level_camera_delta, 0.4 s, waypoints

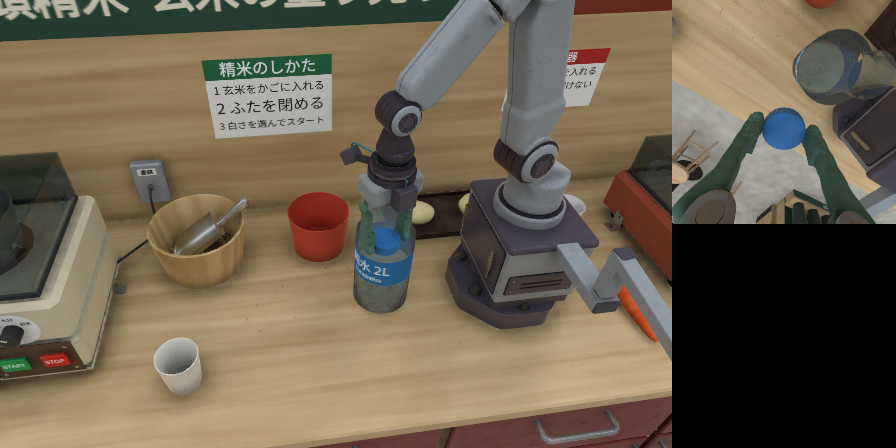R 82 535 565, 0 100 0, 87 0 48, 50. Camera 800, 0 67 74, 100 -1 0

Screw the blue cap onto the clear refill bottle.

R511445572500447499490
